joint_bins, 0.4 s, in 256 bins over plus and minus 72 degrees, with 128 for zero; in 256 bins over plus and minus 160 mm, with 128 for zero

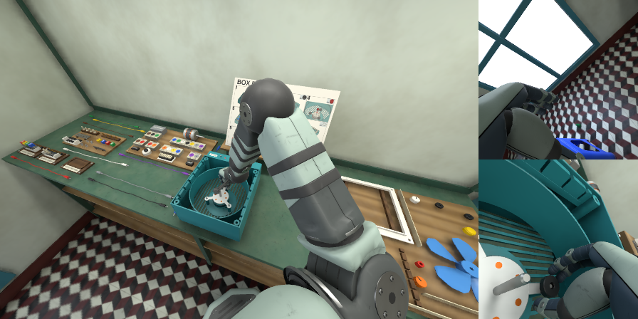R joints 129 1 0 115 2 23 3, 516 -211 62, 0 0 -100, 100 -6 0, 31, tips 13 17 105, 20 61 106, 5 61 105, -8 34 55. L joints 153 33 -103 127 -58 8 -34, 141 588 169, 0 0 -100, -63 -78 0, 81, tips 13 10 103, 18 -89 104, 3 -89 105, -11 -90 102. Torso joints 720. Base. Head -31 46. Camera 122 -40 655, 60 -36 -72, -52 -86 0

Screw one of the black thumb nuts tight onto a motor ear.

120 146 110 108 70 89 38 97 128 128 128 128 128 128 128 128 128 128 128 128 128 128 128 128 128 128 128 255 128 128 128 128 128 128 128 128 128 128 128 128 128 128 128 128 128 128
